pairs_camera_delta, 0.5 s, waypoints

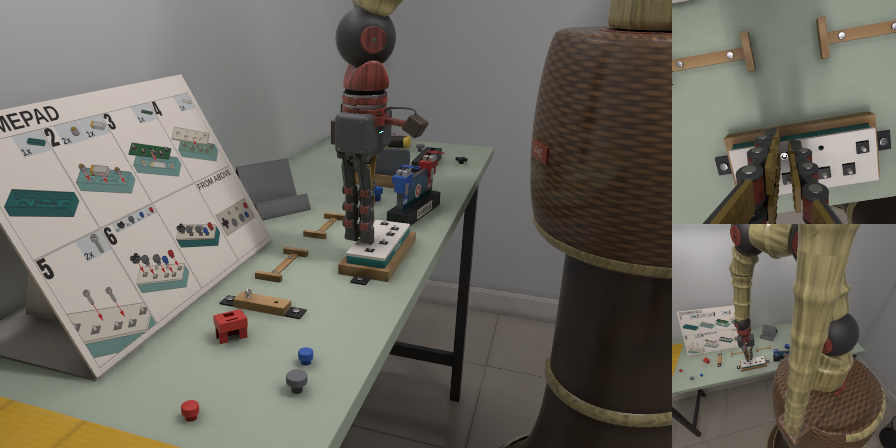R 40 6 930, 0 94 35, 46 -31 83, 8. Base. Camera 382, 0 -94 -35

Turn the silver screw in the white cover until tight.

position x=+6 y=-1 z=+3 rotation rx=+0.4 ry=+60.5 rz=+22.4 grip=-2 | base forward=+0 left=+0 turn_left=+0.0
